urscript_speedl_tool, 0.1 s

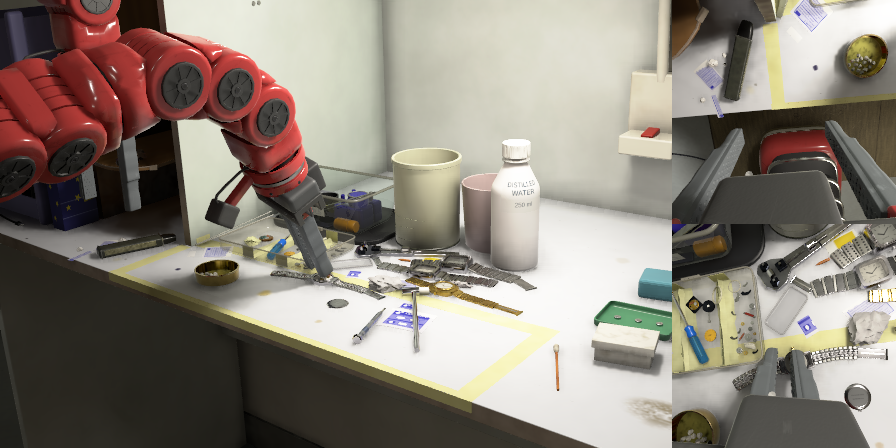R -41 368 935, 23 89 40, 61 19 -77, 12. L -290 286 982, 0 100 0, 76 0 -65, 80. Camera 391, -2 33 95, 100 5 0

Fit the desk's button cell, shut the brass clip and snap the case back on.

speedl(in_tool([-0.001, -0.003, -0.011, 0.00, 0.00, 0.00]), a=5) # right
rq_move(216) # right
speedl(in_tool([0.000, 0.000, 0.000, 0.00, 0.00, 0.00]), a=5) # left
rq_move(0) # left
